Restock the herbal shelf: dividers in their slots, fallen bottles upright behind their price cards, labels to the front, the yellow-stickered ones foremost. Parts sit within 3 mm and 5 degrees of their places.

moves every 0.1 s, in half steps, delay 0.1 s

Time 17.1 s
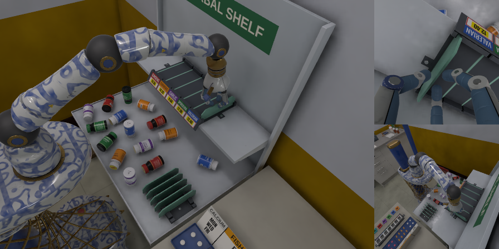C549 R537673426514599506442504581021t500481647i516510647m484509647e452603395

R465512407
R457534395500498503500
R451552395
R449566399
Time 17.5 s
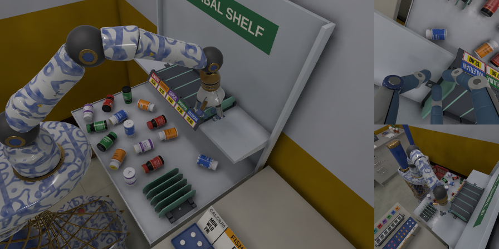C549 R530676407513599507441502581021t500481647i516510647m484509647e445591385

R448572406500500503500e485480467
R450576410e496492471
R451580411497500503500e504500464
R451584411e510506459
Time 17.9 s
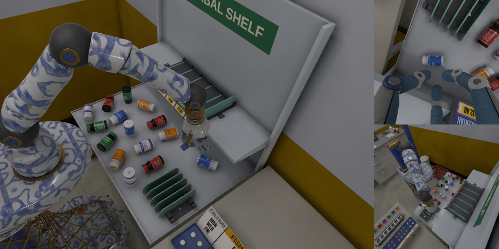C549 R518692386512599508441501581021t500481647i516510647m484509647e442586376

R456584412499500502500e517514457
R456586415
R458584419500500503500
R462578430
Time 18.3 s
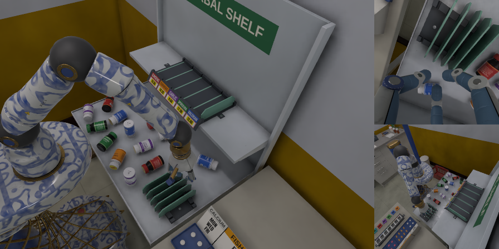C549 R507711367510599507441500581021t500481647i516510647m484509647e445589366

R471568448
R481550469
R495532488
R498516499
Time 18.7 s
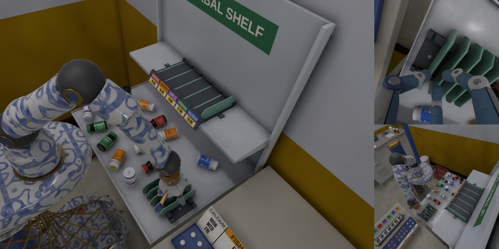C549 R500726355509599508441499580021t500481647i516510647m484509647e450595357

R500504500
hold
hold
hold
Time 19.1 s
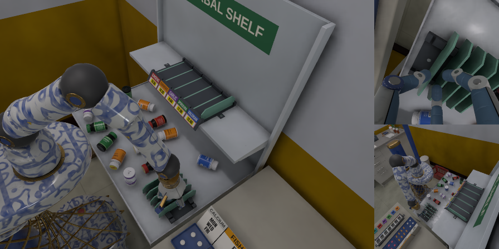C549 R500728355509599507441500581021t500481647i516510647m484509647e451597356

hold
hold
hold
hold
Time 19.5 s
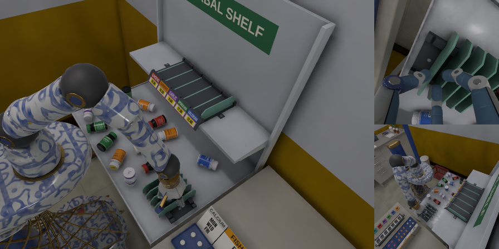C549 R500728355509599507441500581021t500481647i516510647m484509647e451597356

hold
R500500500499500502500
R499504502
R499518502
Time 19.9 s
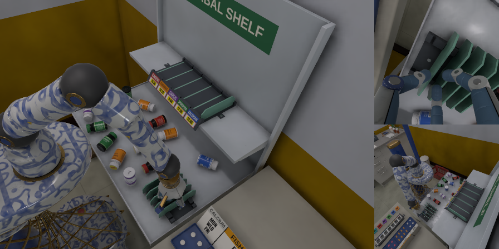C549 R500728355509599507441500580021t500481647i516510647m484509647e451597357

R500534500
R501532498
R500522500
R497512500
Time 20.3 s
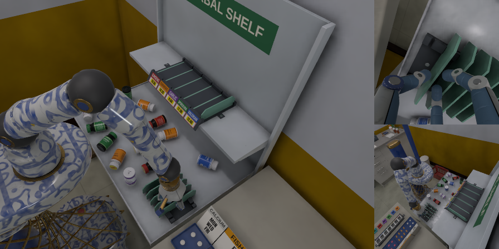C549 R500733355508599507441499580021t500481647i516510647m484509647e454601356

hold
hold
R500498500
hold
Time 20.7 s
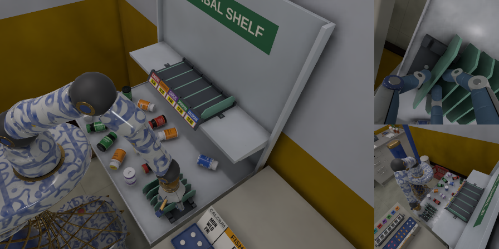C549 R500735355509599507441500580021t500481647i516510647m484509647e455602355

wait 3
Rt500505500i496497500m505497500
hold
Rt500505500i496497500m505497500
Rt500505500i495497500m505497500
Rt500505500m505497500
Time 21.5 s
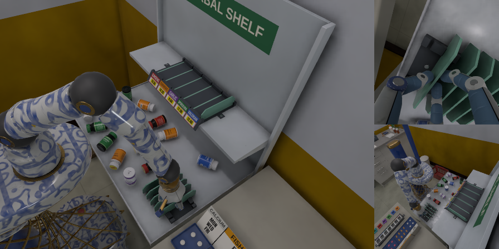C549 R500735355509599507441500580012t500486647i513507647m489507647e454602355

Rt500501500i495497500m506496499
Rt500502499i498499499m503498498
Rt500508496i491495495m509494494
Rt500515492i486491490m515490489
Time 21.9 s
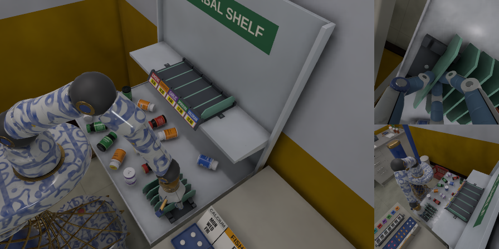C549 R500735355509599507441500580005t500488647i509505647m493505648e454602355

Rt500518490i482488487m518488486
R500492500i484489488m517488487
R500480500i484489488
R499458502m517487487
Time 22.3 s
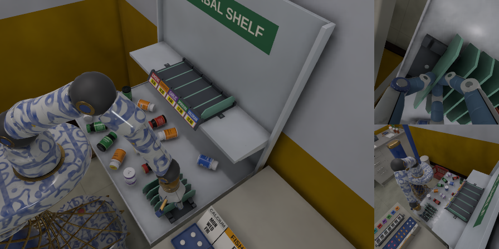C549 R500734355509599507441500581001t500490646i506505645m495505646e454601356

R499430502i485488488
R497406510i483489488m518488487e451440525
R494392526501498498500e439434533
R490388544504494498500
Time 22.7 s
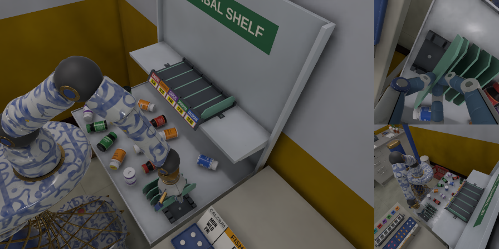C549 R499720356509599507441500581000t500490646i506504645m495504646e447591359

R485392560504492498500
R481398570504492498500
R481402577506492499500
R483406581506490499500
